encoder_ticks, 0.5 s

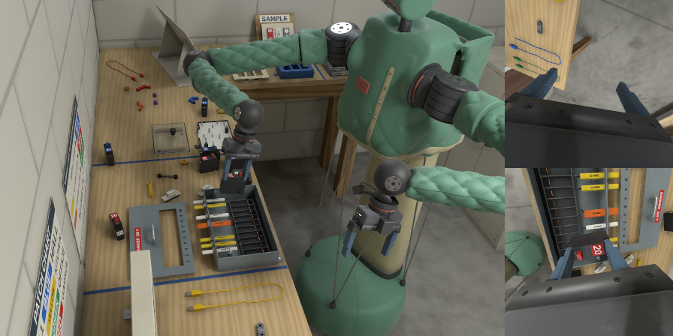R joints 76 37 -78 121 -114 91 5, 686 -34 179, 27 9 -96, 93 -27 24, 55. L joints 99 82 -97 130 -104 84 -59, 613 452 231, 27 10 -96, -92 31 -23, 110. Torso joints 728. Base. Camera 1388 973 1137, -49 -63 -60, -82 58 5
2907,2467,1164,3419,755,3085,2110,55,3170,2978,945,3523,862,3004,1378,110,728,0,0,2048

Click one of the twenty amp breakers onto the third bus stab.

2910,2293,1160,3249,868,3167,2194,45,3171,2977,946,3525,862,3006,1380,110,728,0,0,2048
